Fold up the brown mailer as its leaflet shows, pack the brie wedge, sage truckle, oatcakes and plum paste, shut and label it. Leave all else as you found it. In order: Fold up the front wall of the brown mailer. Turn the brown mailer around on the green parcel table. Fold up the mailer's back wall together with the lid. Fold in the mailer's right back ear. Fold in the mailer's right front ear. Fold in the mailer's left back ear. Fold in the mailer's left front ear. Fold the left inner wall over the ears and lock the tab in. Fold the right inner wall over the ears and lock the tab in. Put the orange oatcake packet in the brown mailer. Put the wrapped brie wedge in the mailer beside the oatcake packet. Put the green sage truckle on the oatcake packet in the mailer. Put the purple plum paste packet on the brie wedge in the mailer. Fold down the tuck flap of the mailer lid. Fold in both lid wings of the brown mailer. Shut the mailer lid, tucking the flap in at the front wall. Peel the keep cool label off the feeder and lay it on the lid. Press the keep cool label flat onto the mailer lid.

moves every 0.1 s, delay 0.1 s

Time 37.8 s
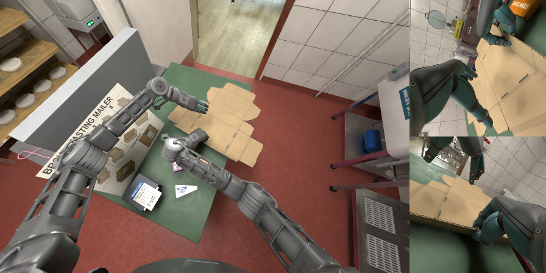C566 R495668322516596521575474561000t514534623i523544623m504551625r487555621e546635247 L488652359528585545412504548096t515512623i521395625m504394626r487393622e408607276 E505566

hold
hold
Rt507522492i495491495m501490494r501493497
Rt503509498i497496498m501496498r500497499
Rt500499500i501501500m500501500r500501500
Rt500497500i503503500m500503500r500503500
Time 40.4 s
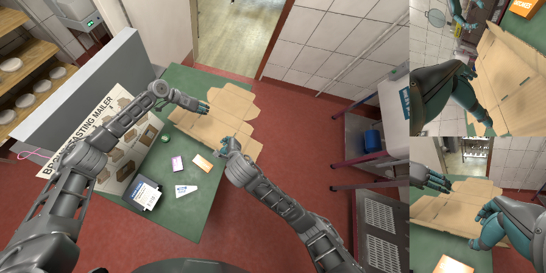C566 R522648302452585521556511582045t515517624i521577625m503577625r488578621e596641223 L490654356527585546411504545096t515512623i521395625m504394626r487393622e407608276 E505566

R559501512499505524500t500495500i500505500m501505500r500505500 L525519468500494500500
R557504518498505524500t500493500i500507500m501508500r500507500e540472463 L521523472500494500500
R555505522498505525500e532473472 L516530476500495500500
R552508528498506525500e521480483 L509537483e501512492
R547512533498506525500 L503539489500499500500
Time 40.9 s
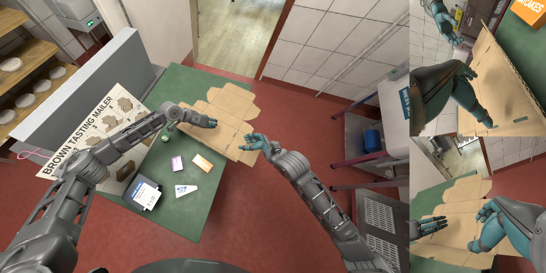C566 R550648310422558525552538576059t515510624i521583625m504584625r488584621e618628202 L500667342522585548407504536096t515512623i521395625m504394626r487393622e404614270 E505566

R542516538498506524500i500501500 L499534494
R541516541499506524500 L498526497
R539517541498505524500 L499515499
R539518541498505524500
R538518541498505524500 Lt503498501
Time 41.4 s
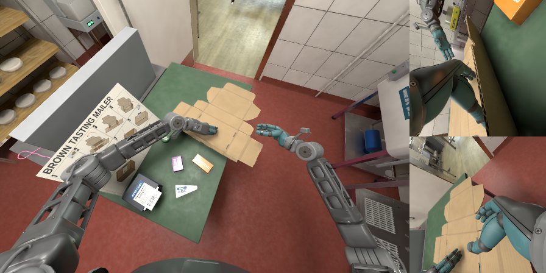C566 R571655330408521532538560570060t515510624i521584625m504585625r488584621e620627205 L501678339522584549407504536096t512514622i519395624m504394626r487393622e405619267 E505566

R538519540498506523500 Lt504498501i502499500
R533526537498505521500 Lt505498501i503499500
R526536531498504517500 Lt506497502
R509545523499503510500 Li503500500
R492547516499502504500 Lt507496502
